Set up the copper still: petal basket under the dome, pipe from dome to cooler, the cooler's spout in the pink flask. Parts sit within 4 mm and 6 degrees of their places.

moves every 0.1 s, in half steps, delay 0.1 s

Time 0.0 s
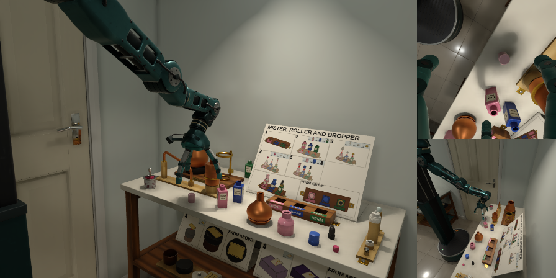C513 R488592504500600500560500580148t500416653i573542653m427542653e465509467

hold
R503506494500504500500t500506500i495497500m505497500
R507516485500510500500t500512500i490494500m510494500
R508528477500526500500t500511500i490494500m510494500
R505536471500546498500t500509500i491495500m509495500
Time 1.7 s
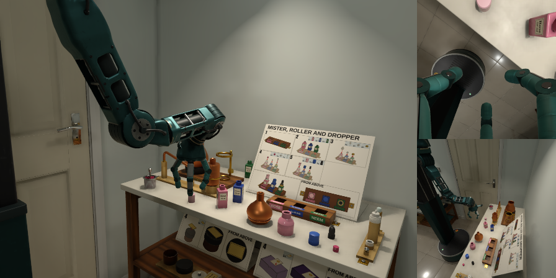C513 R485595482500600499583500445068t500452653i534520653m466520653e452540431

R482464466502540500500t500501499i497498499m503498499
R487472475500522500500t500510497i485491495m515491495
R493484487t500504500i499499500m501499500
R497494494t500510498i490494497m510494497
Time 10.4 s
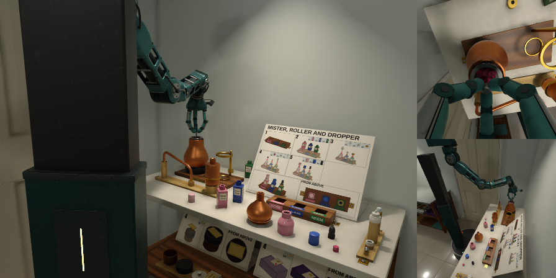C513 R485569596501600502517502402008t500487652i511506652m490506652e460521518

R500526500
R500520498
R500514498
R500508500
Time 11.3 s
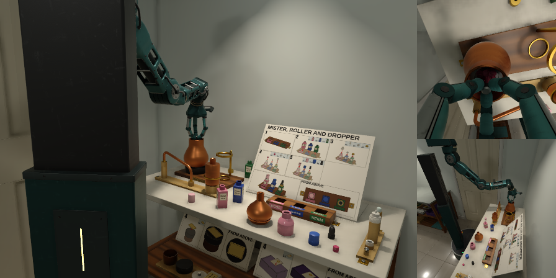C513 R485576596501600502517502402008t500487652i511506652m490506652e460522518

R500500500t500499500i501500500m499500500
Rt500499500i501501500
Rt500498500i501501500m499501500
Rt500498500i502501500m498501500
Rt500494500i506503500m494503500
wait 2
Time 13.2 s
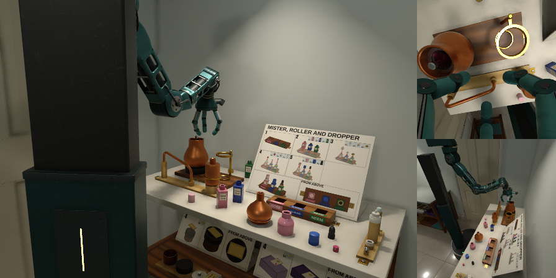C513 R497566571501600502517502401056t500464652i532518653m469518652e463531502

R546514405
R546516403498502502500
R546518403498504502500
R546520403
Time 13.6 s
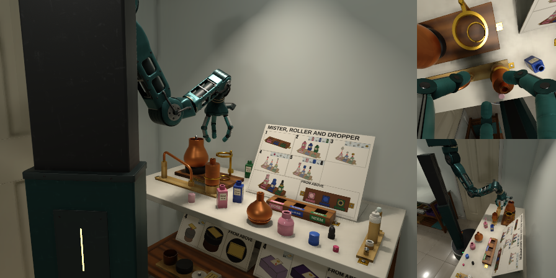C513 R508569550501600502515502401056t500464652i532518653m469518652e464536490

R544520403498502500500
R544520403498504500500
R546520405
R546520405498502500500
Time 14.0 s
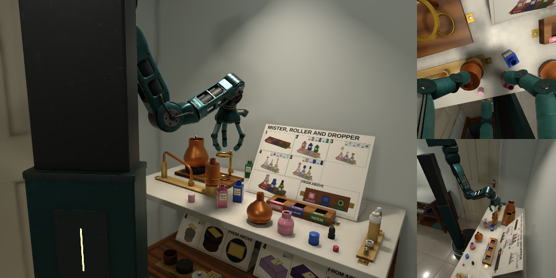C513 R517573529500600502512502401056t500464652i532518653m469518652e465539480

R546522403496502500500
R544522403498504500500
R544520405
R544522403498502500500
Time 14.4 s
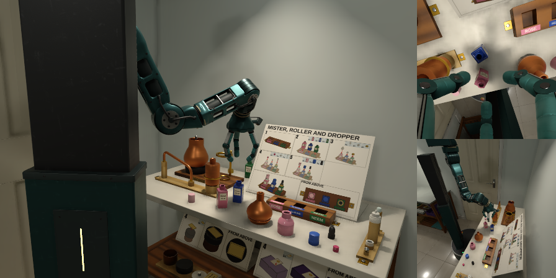C513 R527577508500600501510501400056t500464652i532518653m469518652e468539472

R546524405
R545526407
R538528420
R530528437
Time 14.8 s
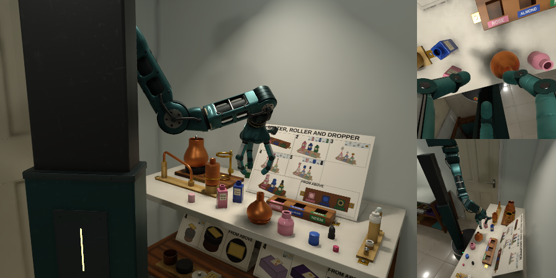C513 R537583488499600501509501400056t500464652i532518653m469518652e474537465

R518526464
R507522485
R500512496
R500504500
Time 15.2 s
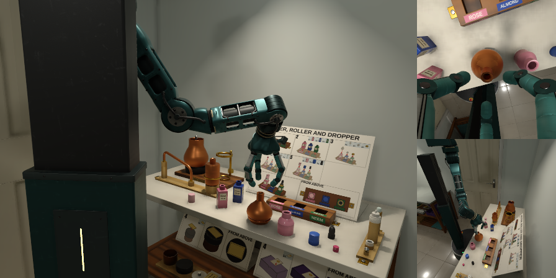C513 R541588479499600501509501400056t500464652i532518653m469518652e477535462

hold
hold
R498512500t500502500i498499500m502499500
R498526500t500504500i496497500m504498500
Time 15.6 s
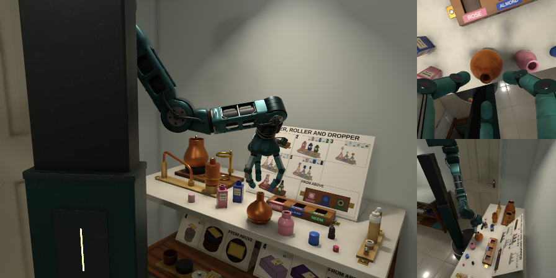C513 R541589478500600500509500400056t500464652i532518653m469518652e477535462

R498538500
R498544500500502498500t500504500i496497500m504498500
R498538500t500504500i496497500m504498500
R500524500t500504500i496497500m504498500
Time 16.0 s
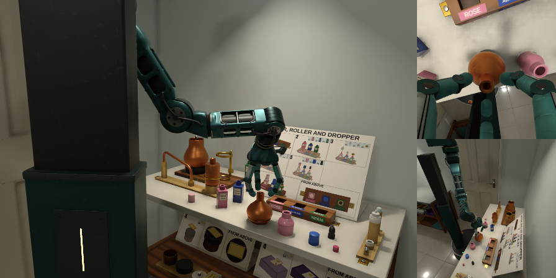C513 R541597479500600500508500400046t500469652i527516652m473516652e476536462

R500510500t500504500i496497500m504498500
R500504500t500504500i496497500m504498500
Rt500504500i496497500m504498500
Rt500504500i496497500m504498500
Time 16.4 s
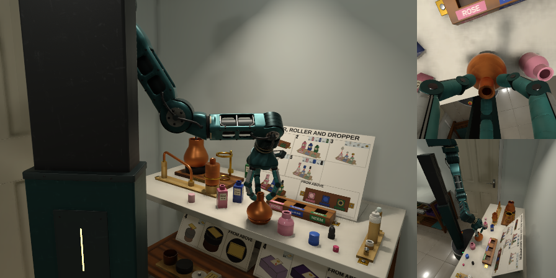C513 R541600479500600500508500400035t500474652i522513653m477513652e476536462

Rt500504500i496497500m504498500
Rt500504500i496497500m504498500
Rt500504500i495497500m504498500
Rt500504501i495497500m504498500
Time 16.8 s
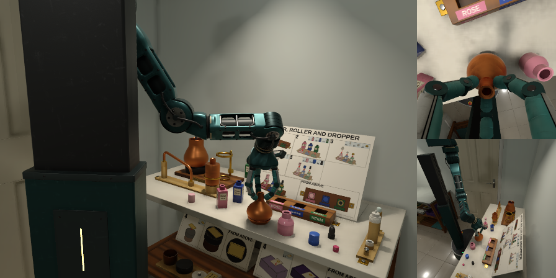C513 R541600479500600500508500400025t500479652i517510653m482511652e476536462

Rt500504501i499500500m504498500
Rt500502500m501500500
Rt500507496i489493494m510494495
Rt500513492i480488488m518490489
Rt500514492i479488487m519489488
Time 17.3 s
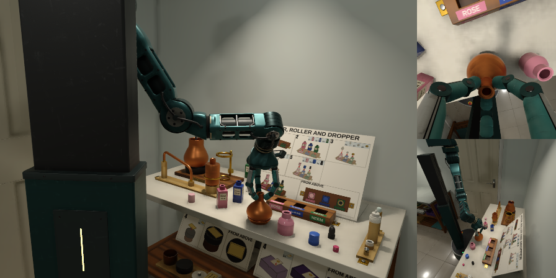C513 R541599479500600500508500400020t500482653i516509653m484509653e476536462

Ri480489488
R500496500t500513494i481489489
R500482500m518490490
R499466506
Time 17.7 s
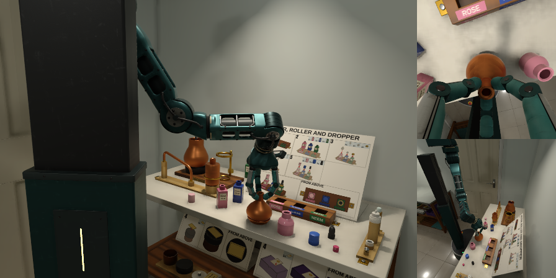C513 R541600479500600500508500400018t500483651i514508652m485509652e476536462

R491446525
R479432548t500514493i480488488m519489489
R471430569500498500500t500516492i477487486m522488487
R466434584t500518490i475486483m524487484
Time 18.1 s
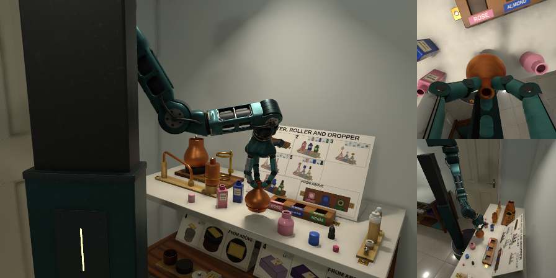C513 R539589484501600500508500400018t500483652i514508652m485509652e474537464

R461440592t500519489i474485482m525486483
R460444595500498502500
R460448595t500519490
R460452595500496500500
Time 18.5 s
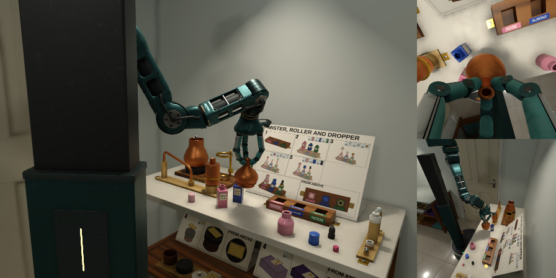C513 R531576503501600500510500400017t500483651i514508652m485509652e471538471

R458454597
R456456597502498500500
R456456597502496500500
R456460597
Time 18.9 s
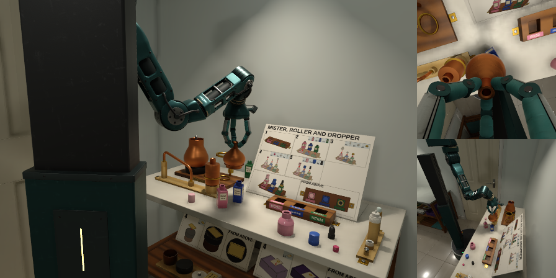C513 R522566523501600500512500401017t500483651i514508652m485509652e470537480

R454460599500496500500
R454464597
R452464597502496500500
R450466600
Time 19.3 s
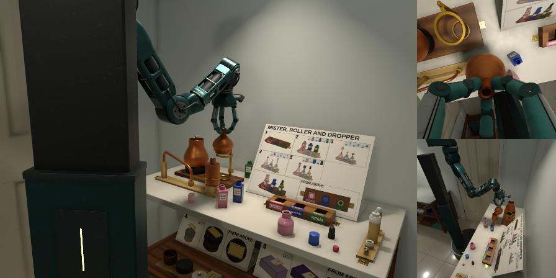C513 R512558544501600499514499401017t500483651i514508652m485509652e470534491

R450468598502498500500
R450472600502498500500
R450474600502496500500
R448478600
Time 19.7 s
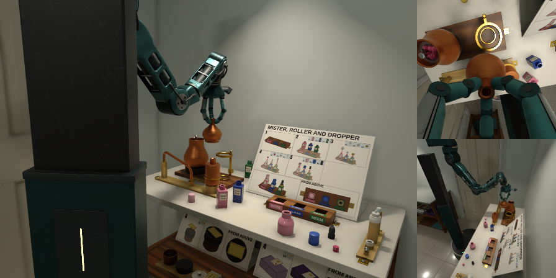C513 R502551565501600500516500401017t500483651i514508652m485509652e468528504

R446484600
R448492596500498500500
R454504583
R464516564
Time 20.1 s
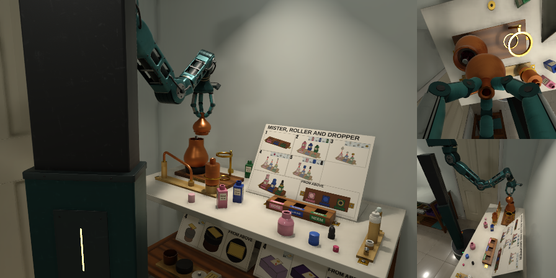C513 R490548587501600500518499402017t500483651i514508652m485509652e464519518

R478522537
R491522515
R500514502
hold
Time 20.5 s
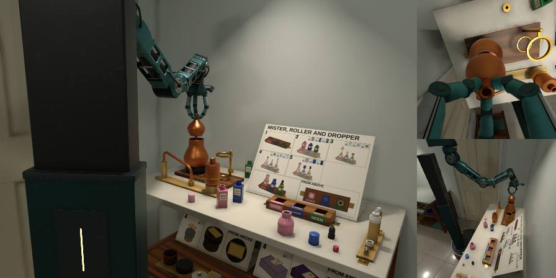C513 R485553596501600499518499402017t500483651i514508652m485509652e461516522

R502500498502500500500
hold
R500500500
R500508500500500498500
